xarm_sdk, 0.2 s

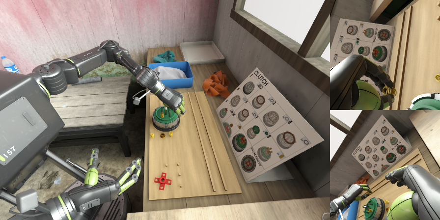R 430 28 1077, -19 97 -11, 96 16 -24, 96, tips 15 -12 123, 21 106 124, 4 106 125, -13 107 122, -28 104 102. L 505 391 930, 29 33 -90, -89 43 -13, 8, tips 14 -35 125, 24 -58 126, 7 -57 125, -10 -42 59, -22 -41 53. Base. Camera 648 -151 1477, -26 68 -69, 95 32 -4
right.set_servo_cartesian([430.1, 27.6, 1077.2, -115.4, -74.6, 35.9])
right.set_gripper_position(850)
right.move_thumb(14.9, -12.0, 123.1)
right.move_index(21.1, 105.6, 124.2)
right.move_middle(3.9, 106.3, 125.3)
right.move_ring(-12.6, 106.7, 121.6)
right.move_little(-28.1, 104.4, 102.2)
left.set_servo_cartesian([505.1, 390.8, 930.5, -171.9, 24.6, -112.6])
left.set_gripper_position(71)
left.move_thumb(14.4, -34.5, 124.6)
left.move_index(23.9, -57.6, 125.8)
left.move_middle(6.5, -57.4, 125.2)
left.move_ring(-10.0, -42.3, 58.6)
left.move_little(-21.5, -40.6, 53.3)
base.move(0.0, 0.0, 0.0)

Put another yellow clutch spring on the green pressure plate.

right.set_servo_cartesian([429.9, 27.8, 1077.3, -115.5, -74.6, 36.0])
left.set_servo_cartesian([472.5, 417.7, 951.3, -172.2, 24.5, -111.7])
left.set_gripper_position(0)
left.move_thumb(15.4, -41.5, 122.9)
left.move_index(22.9, -52.3, 124.0)
left.move_middle(6.4, -54.8, 124.1)
left.move_ring(-10.0, -42.2, 57.7)
left.move_little(-21.4, -40.6, 52.8)
base.move(0.0, -0.2, 0.0)
